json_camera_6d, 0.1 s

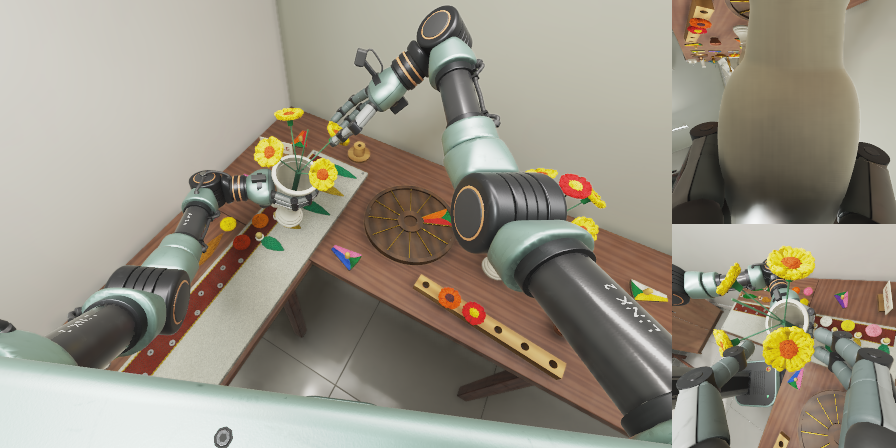R 6 -186 634, -72 48 49, 10 -64 76, 66, tips 0 -42 146, 12 41 146, -12 41 147. L -58 -95 755, 99 -8 12, -12 -90 42, 42, tips 0 34 143, 12 -22 143, -12 -28 144. Base. Camera 823, 0 -55 -84
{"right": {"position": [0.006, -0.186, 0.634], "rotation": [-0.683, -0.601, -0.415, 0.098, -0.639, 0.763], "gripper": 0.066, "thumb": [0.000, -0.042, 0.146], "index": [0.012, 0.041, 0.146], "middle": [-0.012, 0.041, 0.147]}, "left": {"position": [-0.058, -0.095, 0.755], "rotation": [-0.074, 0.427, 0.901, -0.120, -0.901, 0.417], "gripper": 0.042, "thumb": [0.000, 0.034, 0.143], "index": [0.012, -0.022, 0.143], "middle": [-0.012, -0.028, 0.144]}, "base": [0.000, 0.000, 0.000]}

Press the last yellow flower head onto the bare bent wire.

{"right": {"position": [0.017, -0.195, 0.626], "rotation": [-0.683, -0.601, -0.416, 0.097, -0.638, 0.764], "gripper": 0.067, "thumb": [0.000, -0.042, 0.145], "index": [0.012, 0.041, 0.146], "middle": [-0.012, 0.041, 0.147]}, "left": {"position": [-0.058, -0.095, 0.755], "rotation": [-0.080, 0.426, 0.901, -0.119, -0.902, 0.416], "gripper": 0.027, "thumb": [0.000, 0.003, 0.134], "index": [0.012, -0.005, 0.139], "middle": [-0.012, -0.004, 0.138]}, "base": [0.000, 0.000, 0.000]}
